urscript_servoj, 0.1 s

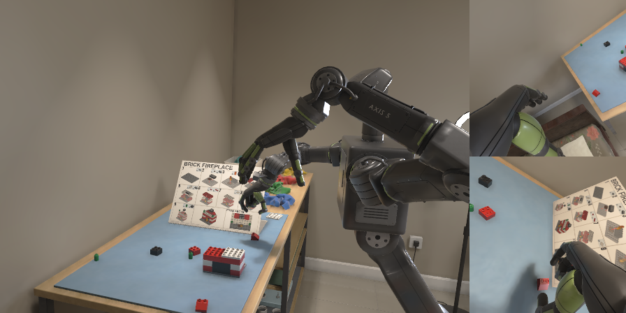R joints 74 54 -84 131 48 -99 101, 402 -208 938, -10 4 -99, 88 -45 -11, 33, tips 15 14 110, 15 80 110, 6 43 74, -10 40 66, -21 39 59. L joints 59 118 -19 123 115 -81 20, 276 403 1228, 0 0 -100, -100 0 0, 96, tips 15 12 123, 21 -106 124, 4 -106 125, -13 -107 122, -28 -104 102. Torso joints 438. Base. Camera 205 1167 1410, 20 -96 -18, -98 -20 3
servoj([1.2880, 0.9361, -1.4607, 2.2904, 0.8408, -1.7212, 1.7669]) # right
rq_move(167) # right
set_thumb([0.015, 0.014, 0.110]) # right
set_index([0.015, 0.080, 0.110]) # right
set_middle([0.006, 0.043, 0.074]) # right
set_ring([-0.010, 0.040, 0.066]) # right
set_little([-0.021, 0.039, 0.059]) # right
servoj([1.0286, 2.0676, -0.3317, 2.1399, 2.0112, -1.4062, 0.3554]) # left
rq_move(0) # left
set_thumb([0.015, 0.012, 0.123]) # left
set_index([0.021, -0.106, 0.124]) # left
set_middle([0.004, -0.106, 0.125]) # left
set_ring([-0.013, -0.107, 0.122]) # left
set_little([-0.028, -0.104, 0.102]) # left
set_torso([0.438])
set_base([0.000, 0.000, 0.0000])

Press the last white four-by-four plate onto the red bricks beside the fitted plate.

servoj([1.2883, 0.9351, -1.4609, 2.2914, 0.8407, -1.7233, 1.7678]) # right
set_thumb([0.015, 0.014, 0.109]) # right
set_index([0.015, 0.081, 0.111]) # right
servoj([1.0330, 2.0691, -0.3352, 2.1409, 2.0118, -1.4054, 0.3544]) # left
set_base([0.000, 0.000, -0.0686])
